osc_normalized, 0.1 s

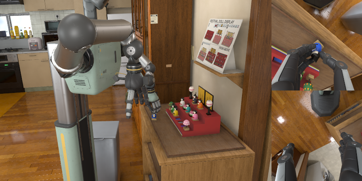R 337 -185 369, 0 0 -100, 0 100 0, 126, tips 0 -75 145, 23 74 147, 0 74 147, -23 74 147. L 207 471 71, 10 6 -99, -87 50 -6, 17, tips 0 15 144, 23 -11 145, 0 -19 147, -23 -11 145. Base. Camera 675 -1021 727, -35 88 -30, 93 36 -4

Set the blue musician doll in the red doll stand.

[0.000, 0.000, 0.000, 0.000, 0.000, 0.000, -1.00, 0.000, 0.000, 0.000, 0.000, 0.000, 0.000, 0.000, 0.000, 0.000, 0.000, 0.000, 0.000, 0.011, 0.002, 0.060, 0.000, 0.000, -0.028, 0.97, 0.000, 0.000, 0.000, 0.000, 0.000, 0.000, 0.000, 0.000, 0.000, 0.000, 0.000, 0.000, 0.000, 0.000, 0.000]
